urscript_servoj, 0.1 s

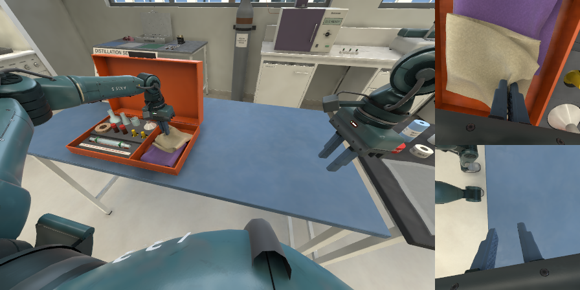R joints 104 53 -92 113 -73 90 137, 405 -189 178, -3 14 -99, 97 23 0, 31. L joints 98 49 -112 71 -77 76 18, 546 362 49, 0 -5 -100, 2 100 -5, 4. Torso joints 376. Base. Head 14 44. Camera 109 20 458, 70 17 -69, 24 -97 0
servoj([1.8207, 0.9311, -1.5997, 1.9710, -1.2716, 1.5645, 2.3896]) # right
rq_move(183) # right
servoj([1.7111, 0.8614, -1.9617, 1.2463, -1.3434, 1.3188, 0.3140]) # left
rq_move(246) # left
set_torso([0.376])
set_base([0.000, 0.000, 0.0000])
set_head([0.2451, 0.7677])

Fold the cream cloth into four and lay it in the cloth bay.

servoj([1.6995, 0.8559, -1.9569, 1.2261, -1.3309, 1.3190, 0.2975]) # left
rq_move(255) # left
set_head([0.2435, 0.7678])
